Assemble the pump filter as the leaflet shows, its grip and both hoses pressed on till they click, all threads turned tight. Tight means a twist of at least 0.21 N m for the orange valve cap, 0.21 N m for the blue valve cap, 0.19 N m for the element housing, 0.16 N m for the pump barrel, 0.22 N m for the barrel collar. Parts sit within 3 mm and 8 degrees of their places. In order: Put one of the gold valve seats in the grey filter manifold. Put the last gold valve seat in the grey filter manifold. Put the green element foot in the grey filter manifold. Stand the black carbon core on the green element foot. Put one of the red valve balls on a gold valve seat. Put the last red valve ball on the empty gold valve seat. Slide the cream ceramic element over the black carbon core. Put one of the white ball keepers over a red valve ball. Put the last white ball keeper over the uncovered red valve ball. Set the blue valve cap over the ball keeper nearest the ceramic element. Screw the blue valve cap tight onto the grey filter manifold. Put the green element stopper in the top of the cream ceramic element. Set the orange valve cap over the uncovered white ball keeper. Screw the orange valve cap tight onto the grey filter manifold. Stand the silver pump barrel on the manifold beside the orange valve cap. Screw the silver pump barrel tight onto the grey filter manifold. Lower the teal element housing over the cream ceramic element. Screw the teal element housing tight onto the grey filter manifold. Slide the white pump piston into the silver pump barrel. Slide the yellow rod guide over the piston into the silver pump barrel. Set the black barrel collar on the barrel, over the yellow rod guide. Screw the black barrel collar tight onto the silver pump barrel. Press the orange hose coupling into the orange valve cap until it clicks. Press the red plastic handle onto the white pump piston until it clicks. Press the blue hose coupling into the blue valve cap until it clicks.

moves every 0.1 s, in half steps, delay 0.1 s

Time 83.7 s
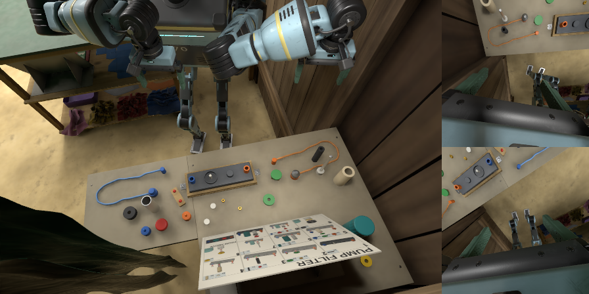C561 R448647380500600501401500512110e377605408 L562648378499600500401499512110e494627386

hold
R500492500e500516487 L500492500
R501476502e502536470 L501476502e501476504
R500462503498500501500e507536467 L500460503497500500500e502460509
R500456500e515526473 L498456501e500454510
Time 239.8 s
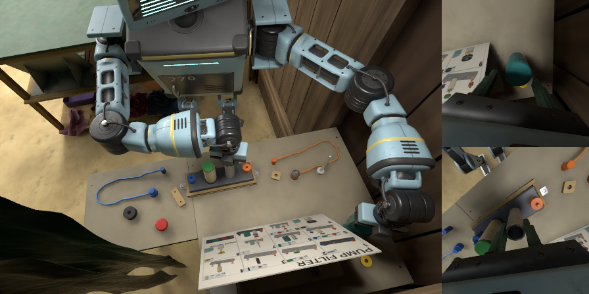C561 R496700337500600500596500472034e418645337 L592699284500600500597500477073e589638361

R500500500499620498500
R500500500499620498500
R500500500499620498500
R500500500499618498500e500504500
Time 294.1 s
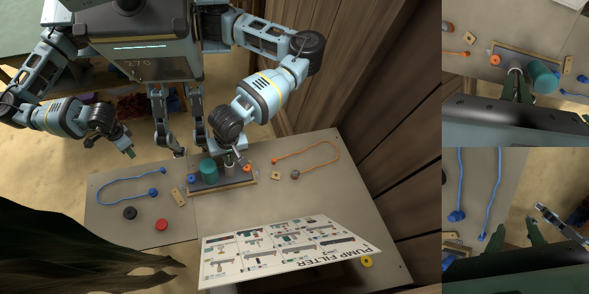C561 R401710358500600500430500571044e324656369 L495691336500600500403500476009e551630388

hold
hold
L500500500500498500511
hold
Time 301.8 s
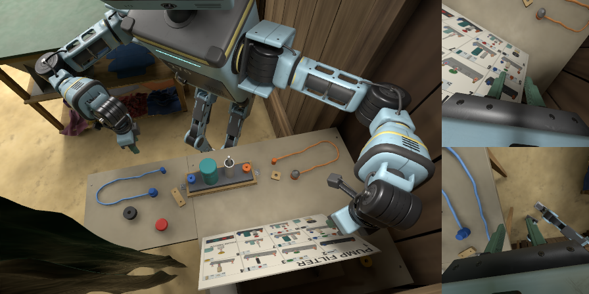C561 R407709363500600500475500597044e346656411 L566672284493599510585500553040e595638348

Re500504500 L554502491501404502500e513516520
L552502492501402502509
L547500492500402503500
L544506491498402501500
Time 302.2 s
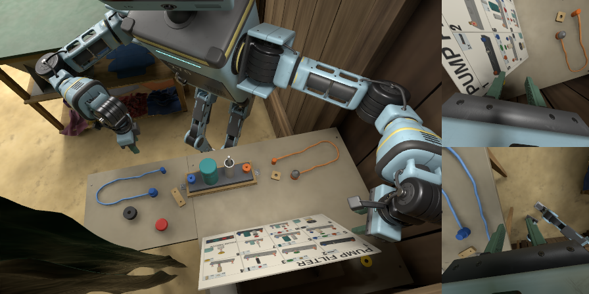C561 R407709363500600499475501597044e346656411 L578672282486599504527500596049e597641352

L539506488498402501500
L534506489497404502500e506512518
L531506488497406502500e506514518
L533512484497412502500e504512512
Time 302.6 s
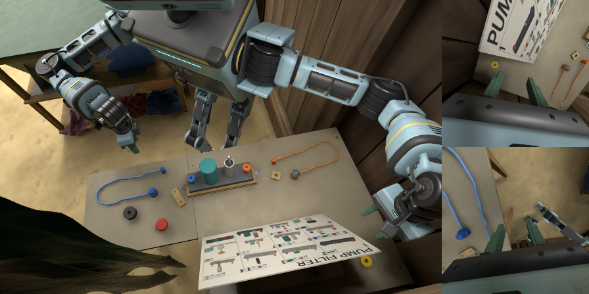C561 R407709363500600500475501597044e346657411 L586674280486599493456500590049e600643357

L547536466498446501500
L558564448500482500500
L541586438
L515602441
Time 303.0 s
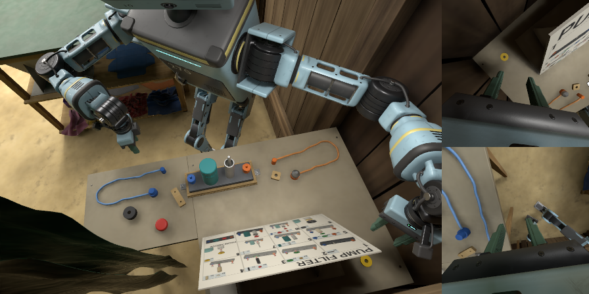C561 R407709363500600499475501597044e346656411 L596681273489598487423500564049e599643355

L500612454
L500618470
L499614483
L501602492
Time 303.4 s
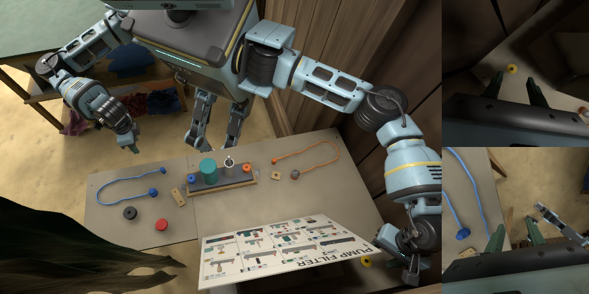C561 R407709363500600499475501597044e346656411 L598705263489599487423500564049e593641345

L500576497
L499548498
L497524500
hold
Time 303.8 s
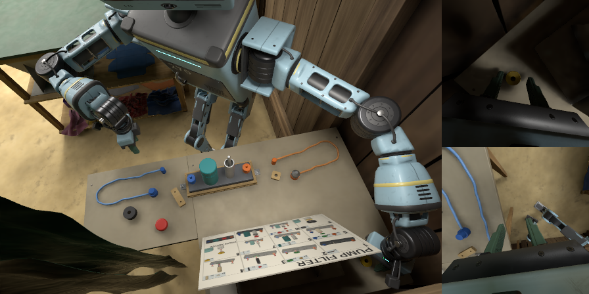C561 R407709363500600500475500597044e346656411 L598721262489598486423500564049e589643340

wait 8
L499500498
hold
hold
hold
R482500506500486500500 L506504501
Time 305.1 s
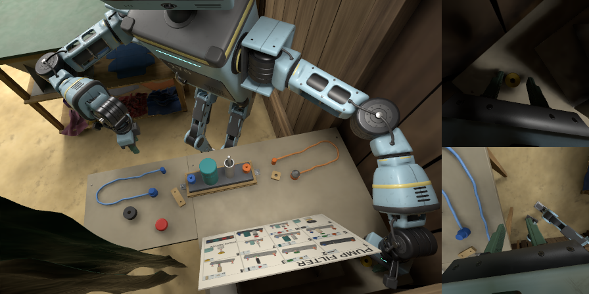C561 R407709363500600500475500597044e346656411 L598722261489598486423500564049e589643340

R460500513500468500500 L508508501
R435500520500452500500 L506510501
R421500526501442502500 L500510500500500500475
R428500525501446502500 L500508500
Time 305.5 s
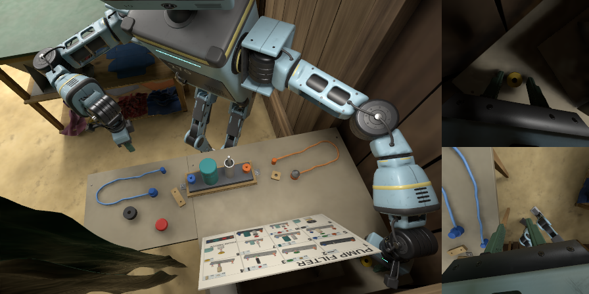C561 R399709365500600499455501589044e342655418 L599724261489598486423500564049e589643339

R446500519502458499500
R472500509502478499500 L502500499500498500500
R491500502
hold
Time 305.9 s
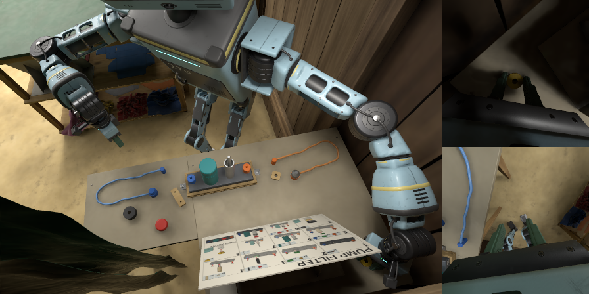C561 R387709369501600500430501572044e337653429 L599725262489598486423500564033e588643339

hold
hold
L498498501
L500482500
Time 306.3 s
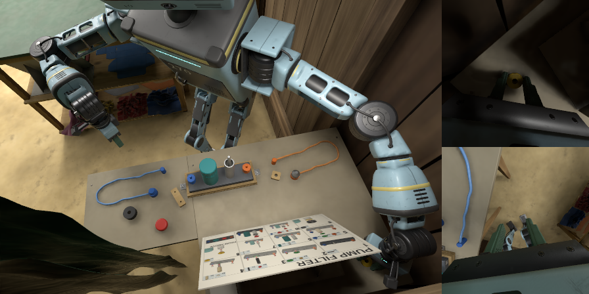C561 R387709369501600500430500572044e337653429 L599725261489598486423500563033e588643339

L501460502
L500428503
L499400506
L500386513
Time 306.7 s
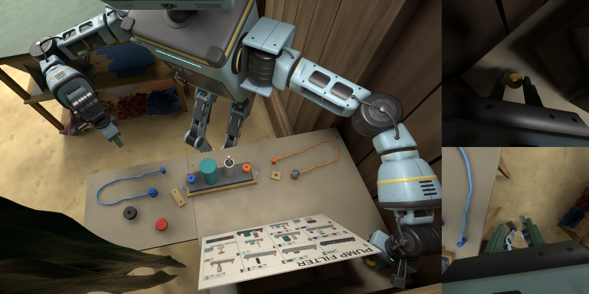C561 R387709369500600500430500572044e337653429 L599713262489598486423501563033e591642342

L498380524
L498382540
L492390555
L465408563e524512550
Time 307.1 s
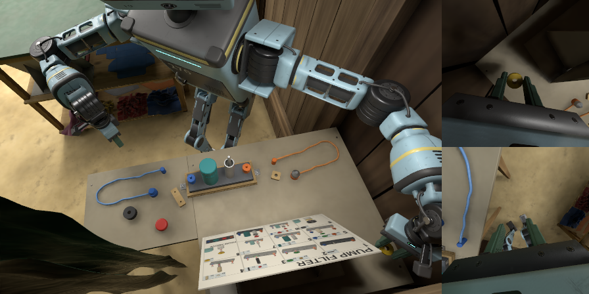C561 R387710369501600500430500572044e337653429 L599688268489598486423501563033e597640351

L433428564501504502500e517518542
L402456553503524500500e510512523
L383482538503546500500e501500502
L372500528503552500500e493494485
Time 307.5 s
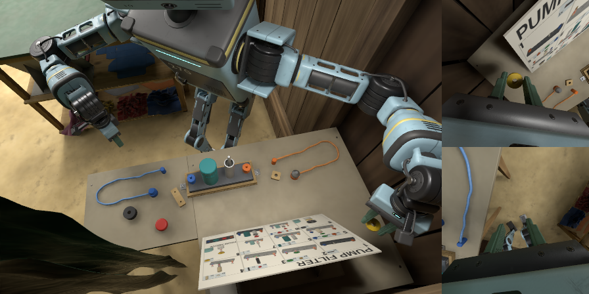C561 R387709369500600500430500572044e337653429 L583674281488598487431501572033e601643360

L369508523502546503500e490494477
L369510520502542503500
L369510520501540502500
L369508520501540502500
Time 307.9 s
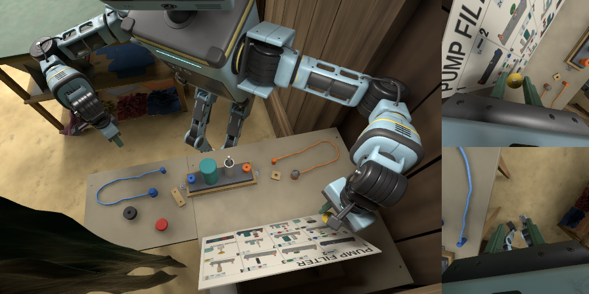C561 R387709369500600500430500572044e337653429 L556675285485599492458500591033e599642356

L369510520501540502500
L369510520501540502500
L372508521501540502500
L373508519501540502500e447476432
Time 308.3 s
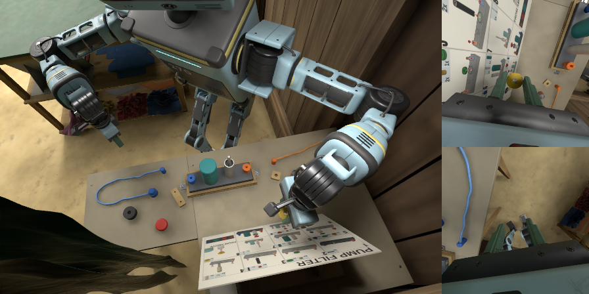C561 R387709369500600500430500572044e337653429 L528677289483599498486500599033e593638345

L375508521500542500500e437472432
L375514521500552500500e428472429
R498500501500498500500 L379524520500558500500
R500498500 L389540517501538502500
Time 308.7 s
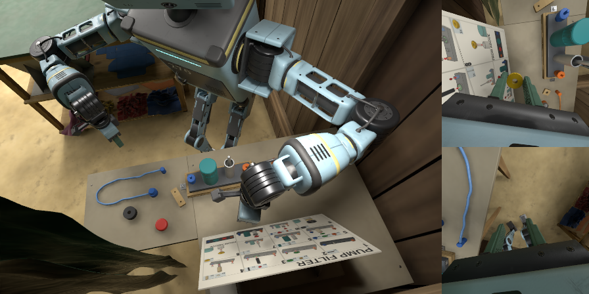C561 R387710369501600500430500572044e337653429 L501680294484599504522500598033e579632330

L405556515501514502500
L442564510
L474556502
L494534499
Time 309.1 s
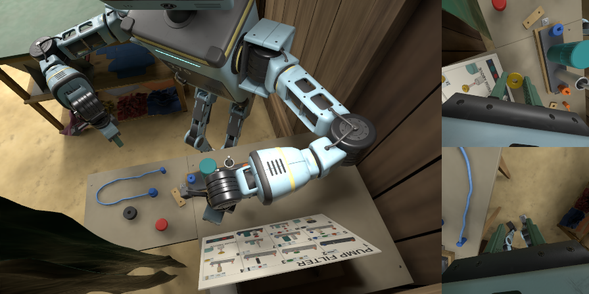C561 R387709369500600500430500571044e337653429 L484692296484599507534499594033e564633320

R500500500
hold
hold
hold
hold
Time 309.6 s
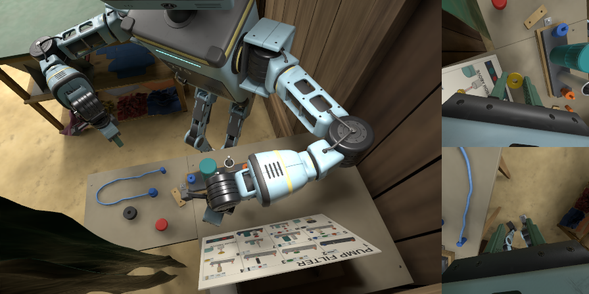C561 R387709369500600500430500571044e337653429 L483694296484598506533499594033e564635319

hold
L501500502
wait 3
B500500501
B500497507
B500493515
B500488524
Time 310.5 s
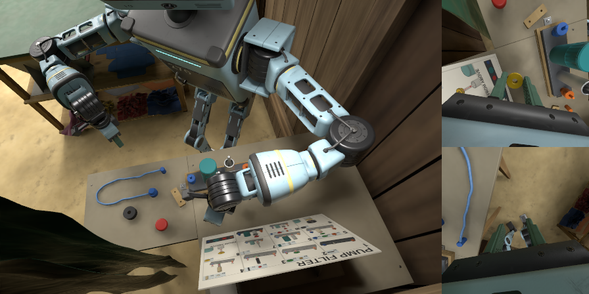C561 R387709369500600500429500571044e337653428 L484694296484598506532499595033e565635320

B501485531
B501481539
B501478546
B501475553
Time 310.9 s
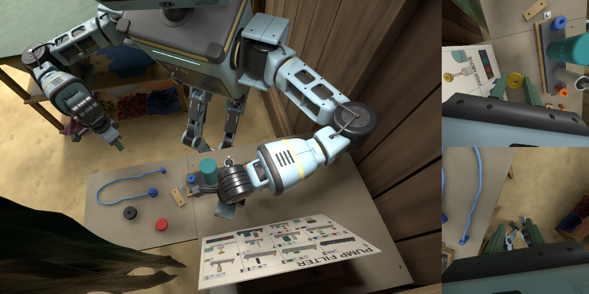C561 R388709364500600500423500564044e332653418 L491694300483598505524499597033e569635331

B501472558
B501470564
B502467569
B503465573
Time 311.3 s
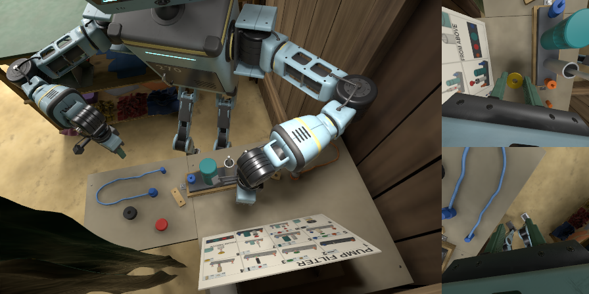C561 R391709355500600500413500550044e327653398 L504694310483598502507499600033e575635354

B503464576
L499500498 B503463579
B502462580
B502461581
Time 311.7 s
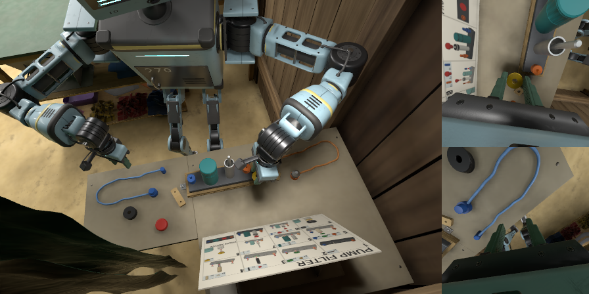C561 R398709343500600500404500529044e326653371 L518694326483598498484499599033e577635385

B503461582
B503462581
B503463579
B503464576
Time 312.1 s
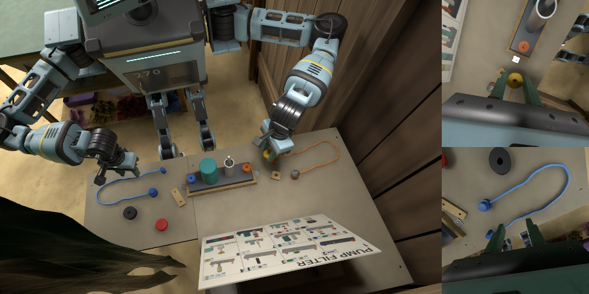C561 R408709333500600500400500504044e331653343 L528694345484598493460500592033e572635417

B502465573
B502467569
B502469565
B501472559
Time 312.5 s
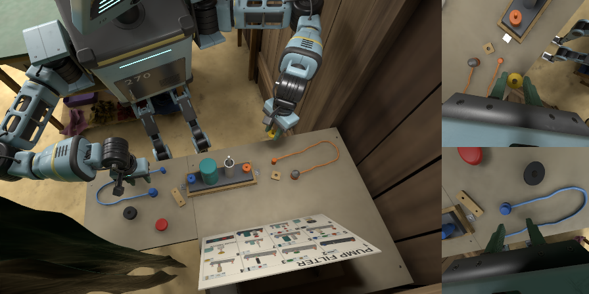C561 R418709327500600500402500482044e341653319 L533694365486598490441499581033e560635445

B501475553
B501478547
B501481540
B500485532
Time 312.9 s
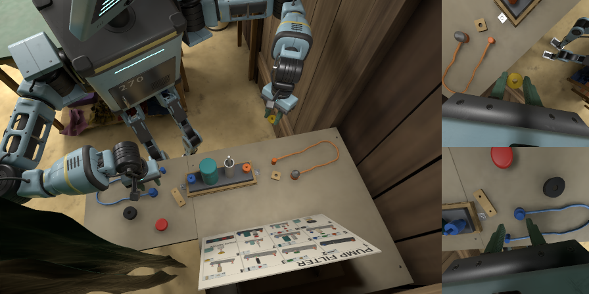C561 R427709323500600500406500466044e352653303 L534694380487598488428499570033e547635463

B500489524
B500492517
B500496509
hold
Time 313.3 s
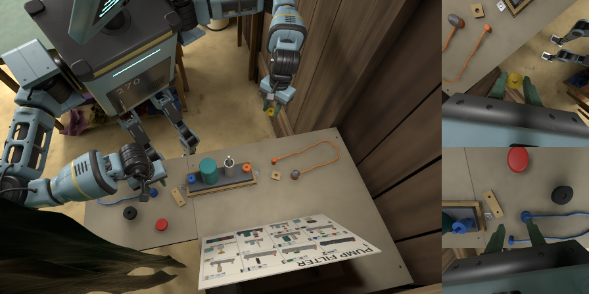C561 R431709322500600500409500459044e358653296 L534694387488598487423499564033e540635471

hold
hold
hold
R499500498500498500500 L498498497
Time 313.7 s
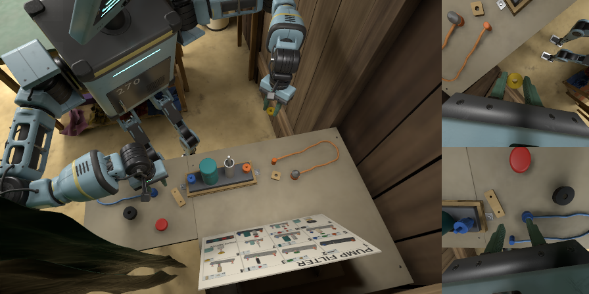C561 R432709322500600500409500458044e359653296 L534694388488598487423499564033e540635471

R491502495500484500500 L488494484500504500500
R480506487500468500500 L474486467500506500500
R468510479500448500500 L457476445500510500500
R458512472500430500500 L444468424500514500500
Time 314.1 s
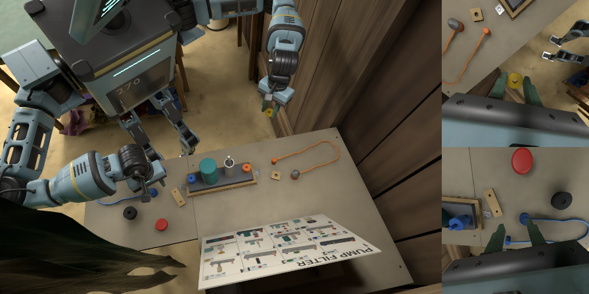C561 R430710321500600500415500448044e356653296 L531693384488598487424499565033e540634467

R453512468500418503500 L435464416500516500500
R453514468500412503516e449488506 L433462413499516498500e490472402
R457514470500408500500e451486508 L432462411499518498500
R461514472500406500500e456488509 L430462410500518500500
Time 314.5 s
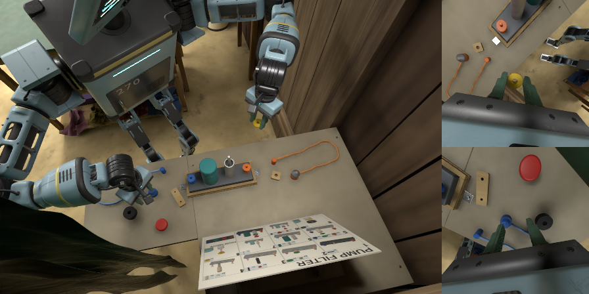C561 R420713315500600500457500410052e345651297 L518685367487599489432499574033e539630448

R462514474498408501500 L432464409500520500500
R463514475498412501500 L433466410499522498500
R460520475501434502500 L436476418497518500500
R458526472501460502500 L442484428498512501500
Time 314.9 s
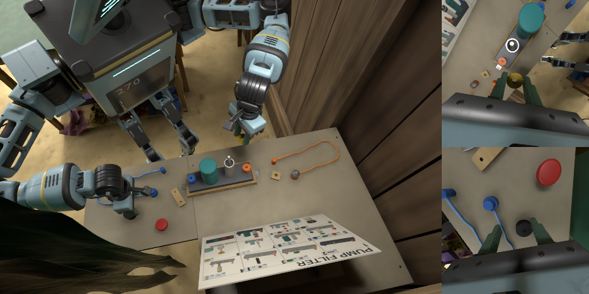C561 R412716309500600500524500403060e336649299 L503678347486599491444499583033e532625426

R466528478500482500500 L461502449500506500500
R480526487 L478514472
R491516495 L494512489
hold
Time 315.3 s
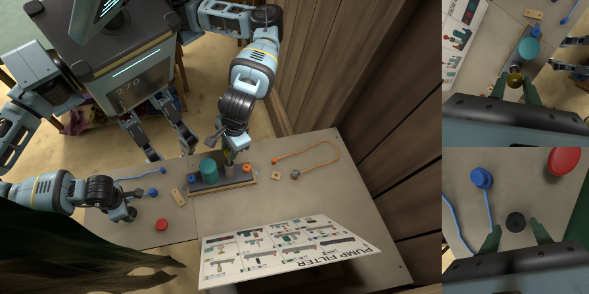C561 R405722304500600500542500409060e329650301 L494677336485599492449499586033e525625413

L501500502
hold
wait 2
L500500500
hold
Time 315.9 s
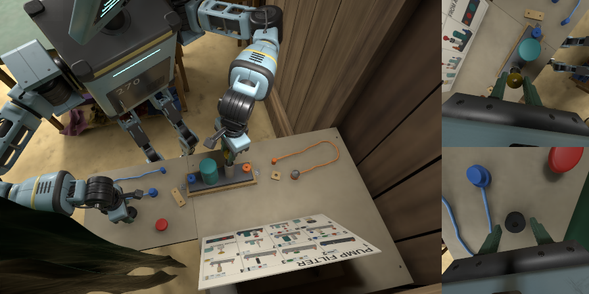C561 R405722304500600500541500409060e329650301 L494678335485599492449500586033e525626413

hold
L497502500
L496504501
L496510501
L498516501
L500530500
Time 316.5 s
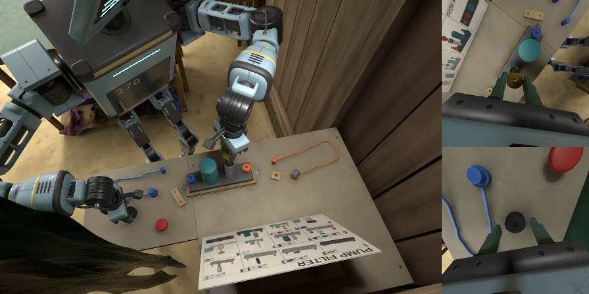C561 R405722304500600500541500409060e329650301 L493679335485599492449500586033e525626413

L500542500
L500546500
L500540500498500501500
L500528500495500506500
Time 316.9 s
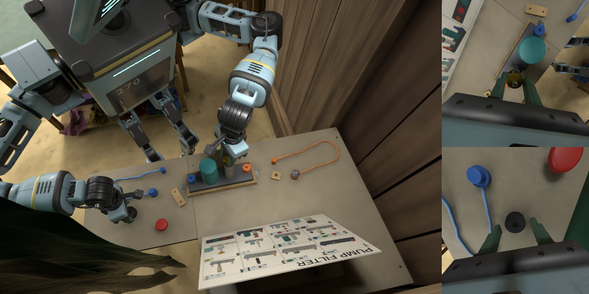C561 R405722304500600500541500409060e329650301 L493688335485599492449500586033e526630413

L500512500495500509500
L500506500496500508500
L500504500
R500502500 L500504500
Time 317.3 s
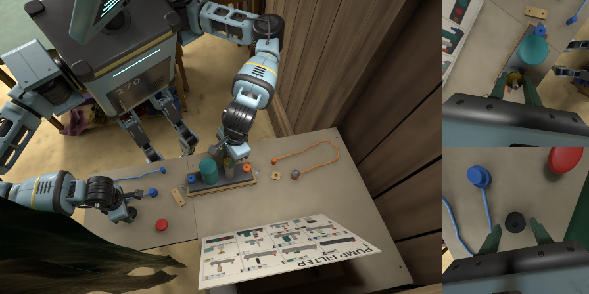C561 R405722304500600500541500409060e329650301 L493691335480597488449500586033e528634415

L501502502
L503502500500500497500
L503502500502500496500
L500504500504500495500
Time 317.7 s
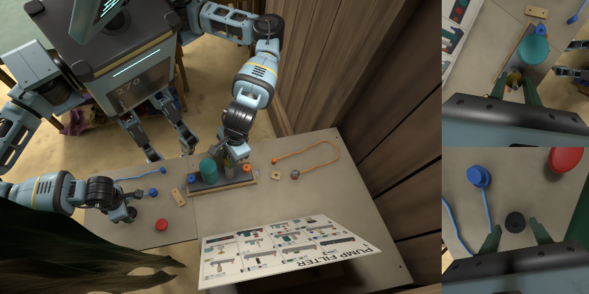C561 R405722304500600500541500409060e329650301 L494691335481597489449500586033e528634415

L499506498504500492500
L497508500
L497504500502500496500
L500502500
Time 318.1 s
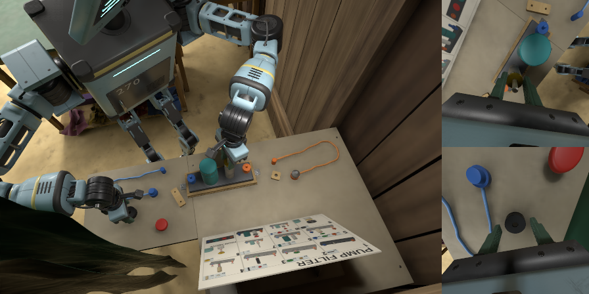C561 R405722304500600500541500409060e329650301 L493692335485598491449500586033e526633413

hold
hold
R500506500 L500500500500500500511
R500514500
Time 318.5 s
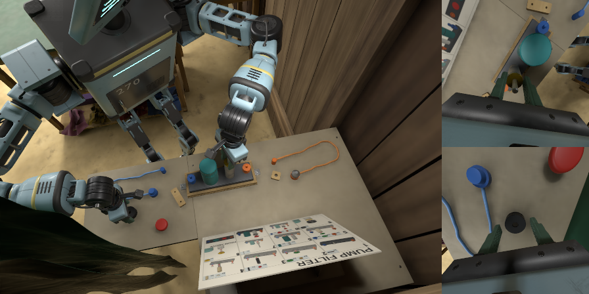C561 R405722304500600500541500409060e329650301 L493692335486599491449500586034e526633412

R500516500 L500500500500498500500
R500514500500498500474
R500508500
hold
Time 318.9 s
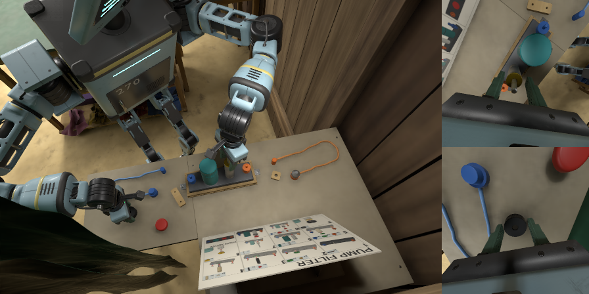C561 R405725304500600500542500409045e330651301 L493693335486599491448500586044e526633412

hold
L501498502
L505486504
L515476506
L546482520500496500500
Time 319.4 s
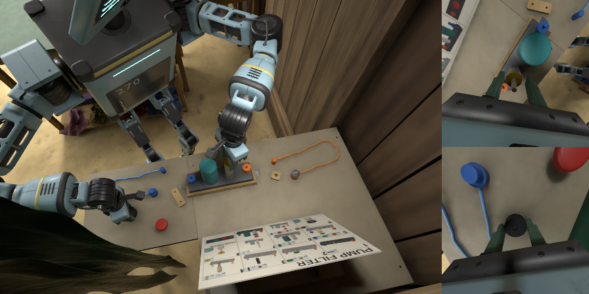C561 R405725304500600500542500409044e330652301 L494691336486599491448500586044e526632413

R500498500 L578500536503492498500e526494543
R502484503 L599516547505484494500e530498555
R511466504 L606524549505478491500e528504552
R534448512 L608530551505478491500e525506552
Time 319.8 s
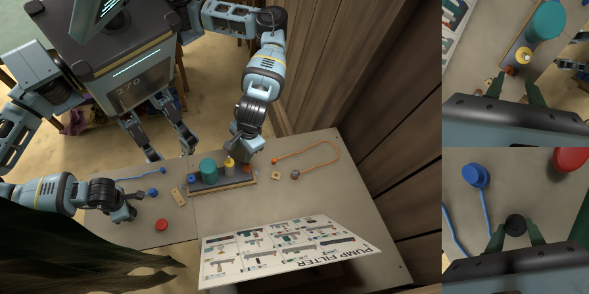C561 R405724304500600500542500409044e330651301 L509691342489599492443500582044e531631421

R560440522500494500500 L609532550507480492500
R572444525498462501500e574480475 L609534550507480492500
R575452525501430502500 L608536551508478491500
R583450529501418502500 L601538549507480492500
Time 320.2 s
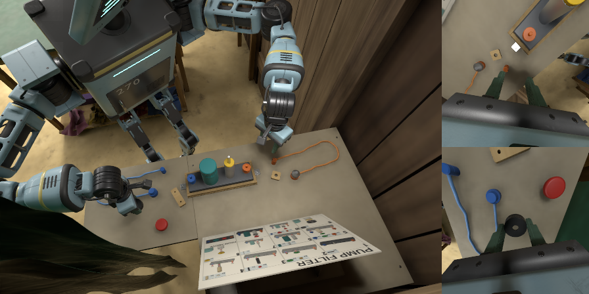C561 R416713308500600500552500415044e340648298 L532698353496600496430500572044e536633432

R593448535500420500500 L590542544506484495500
R602444537500426500500 L568544533505490496500
R605444538500430500500 L543538520
R602444537500432500500e610470508 L519524508
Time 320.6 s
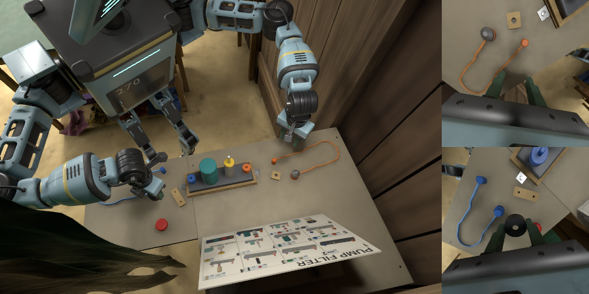C561 R435701315500600500591500459044e361645295 L551706363499600500422500563044e538637437

R601444536499432498500e606468516
R602444537499430498500e604468523
R602446537500430500500
R602444537500430500500
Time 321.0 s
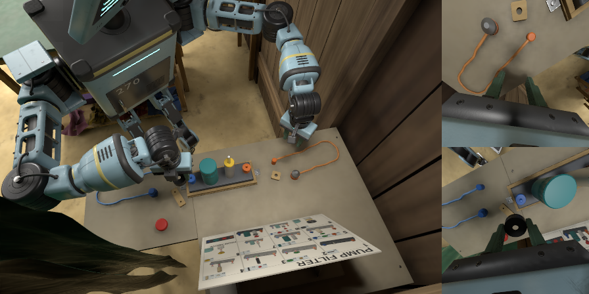C561 R458689323500600500600500510044e385638298 L553709364500600500422500563044e538639437

R601444536500426500500
R590454534500416500500
R579466530499414498500e569478547
R578480528500440497500e568480551
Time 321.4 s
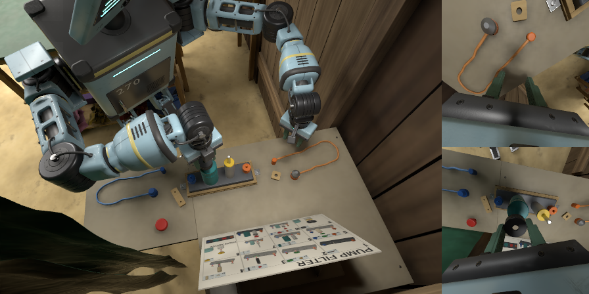C561 R479678331499600500578501562044e406633308 L553709364500600500422500563044e538639437

R575490525502472499500
R552510518500490500500
R526526508499498498500
R507522499
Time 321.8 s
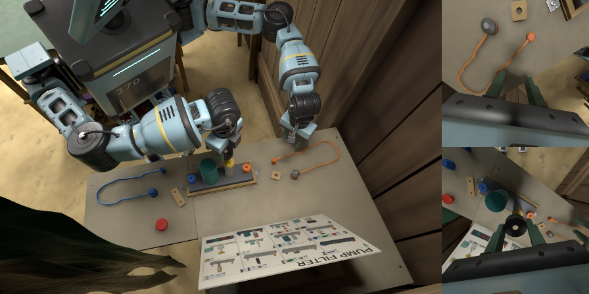C561 R494675337500600500557500582044e419630319 L553709364500600500422500563044e538639437

hold
hold
hold
hold
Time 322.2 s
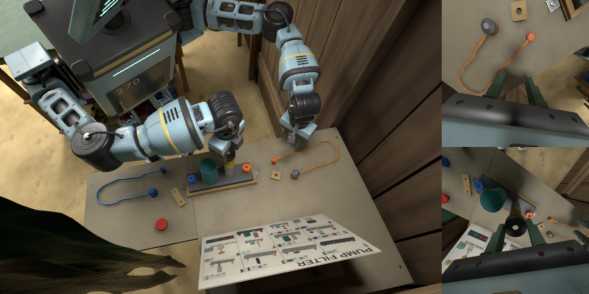C561 R495678337501600500557500582044e419632319 L553709364500600500422500563044e538639437

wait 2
R501502502
R503506500
R503510500
R500514500
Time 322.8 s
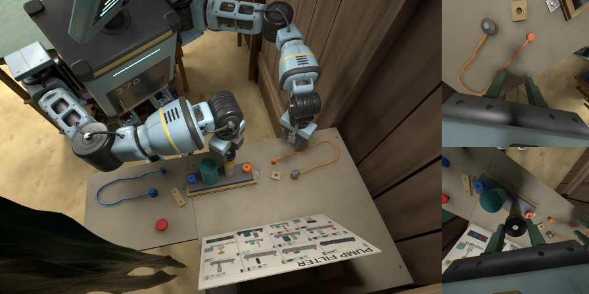C561 R495679337501600500557500582044e420632319 L553709364500600500422500563044e538639437

R500518500
R500524500
R500534500
R500540500
